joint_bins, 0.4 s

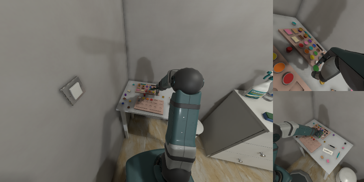R joints 15 28 108 7 0, 626 -138 58, 1 -1 -100, 97 -26 1, 11, tips 15 29 124, 15 65 125, 6 45 63. Torso joints 530. Base. Camera 22 160 687, 72 -11 -68, -15 -99 0

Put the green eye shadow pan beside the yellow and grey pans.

99 112 159 113 128 0 128 128 128 128 128 128 128 128 128 128 128 128 128
